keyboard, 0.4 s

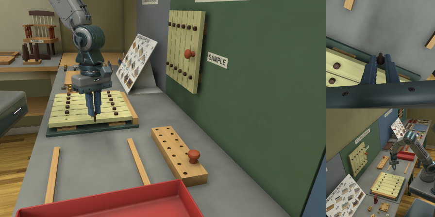R -205 303 688, 0 100 -1, -66 0 -75, 13. Base. Camera 1212, 2 38 92, 100 -5 0

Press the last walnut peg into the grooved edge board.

> a78 r2 w32 x13
